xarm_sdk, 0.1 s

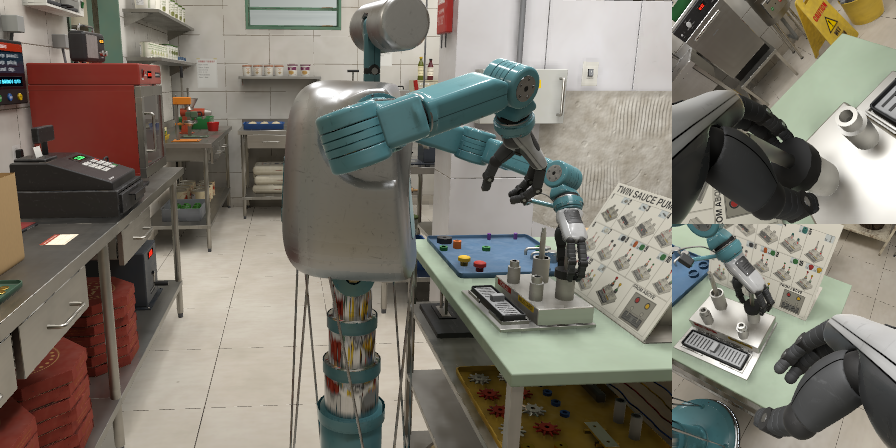R 259 -322 334, -35 43 -83, 94 13 -33, 40, tips 15 19 125, 21 74 125, 4 74 125. L 477 -120 114, 2 -1 -100, -2 100 -1, 56, tips 15 -11 125, 24 -81 125, 6 -82 126. Base. Camera -54 -1414 529, 1 97 -23, 100 -1 0
right.set_servo_cartesian([258.6, -322.1, 334.4, -158.4, -26.7, 87.6])
right.set_gripper_position(356)
right.move_thumb(15.2, 19.0, 124.6)
right.move_index(21.1, 74.4, 125.1)
right.move_middle(4.2, 74.0, 124.9)
left.set_servo_cartesian([477.2, -119.8, 114.3, -179.7, 1.0, -179.1])
left.set_gripper_position(494)
left.move_thumb(15.4, -10.8, 124.6)
left.move_index(24.3, -81.5, 125.5)
left.move_middle(6.4, -81.7, 125.7)
base.move(0.0, 0.0, 0.0)

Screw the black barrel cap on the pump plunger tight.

right.set_servo_cartesian([258.5, -322.9, 334.2, -158.4, -26.7, 87.6])
right.move_thumb(15.3, 19.1, 124.6)
right.move_index(21.1, 73.9, 125.2)
right.move_middle(4.1, 73.6, 124.2)
left.set_servo_cartesian([475.1, -120.9, 114.3, -179.3, 0.4, -161.6])
left.set_gripper_position(495)
left.move_thumb(15.4, -11.8, 124.6)
left.move_index(24.3, -82.1, 125.5)
left.move_middle(6.4, -81.5, 125.7)
base.move(0.0, -0.1, 0.0)
